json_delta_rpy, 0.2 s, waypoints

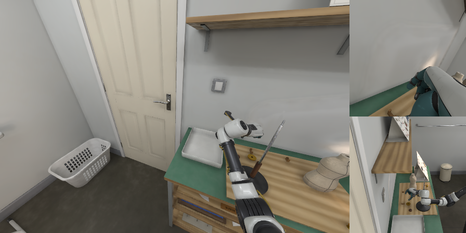R 570 -536 186, 35 -40 -85, -3 -91 42, 39, tips 15 8 125, 15 82 126, 6 43 73, -10 40 65, -21 39 58. Base. Camera 123 -20 612, 85 -15 -51, -17 -99 1

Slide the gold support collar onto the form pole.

{"arm": {"position": {"x": -14.1, "y": -7.7, "z": -26.4}, "rotation": {"roll": 8.2, "pitch": -5.1, "yaw": -10.4}, "grip": 0.40, "thumb": {"thumb_x": 0.0, "thumb_y": -3.0, "thumb_z": -1.0}, "index": {"index_x": 0.0, "index_y": 6.0, "index_z": -1.0}, "middle": {"middle_x": 0.0, "middle_y": 0.0, "middle_z": 1.0}, "ring": {"ring_x": 0.0, "ring_y": 0.0, "ring_z": 1.0}, "little": {"little_x": 0.0, "little_y": 0.0, "little_z": 1.0}}}
